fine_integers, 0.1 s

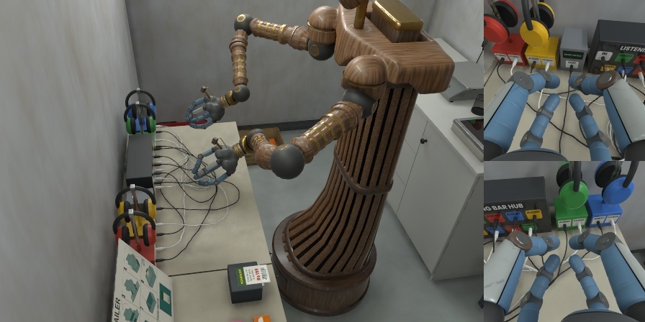R 700 -228 205, 85 -10 -51, -44 -66 -61, 27, tips 0 -23 179, 23 0 179, 0 24 179, -23 0 179. L 691 195 211, 86 11 -49, 44 -65 62, 27, tips 0 23 179, 23 0 179, 0 -24 179, -24 0 179. Base. Camera 722 1540 1381, -12 -77 -63, -99 15 1
70004,-22810,20514,-22311,10864,-13352,2733,0,-2309,17897,2295,46,17916,-1,2384,17864,-2341,0,17913,69117,19517,21078,22022,10986,13547,2677,0,2261,17920,2272,-18,17935,-23,-2376,17910,-2420,3,17937,0,0,0

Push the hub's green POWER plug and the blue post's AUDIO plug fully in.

71675,-26111,18870,-22499,10722,-13073,2152,0,-1909,17697,1595,45,17616,-1,1784,17664,-1741,1,17613,69887,13987,20608,21956,10679,13694,1885,0,1761,17720,1572,-18,17635,-23,-1676,17610,-1620,3,17637,1,0,6
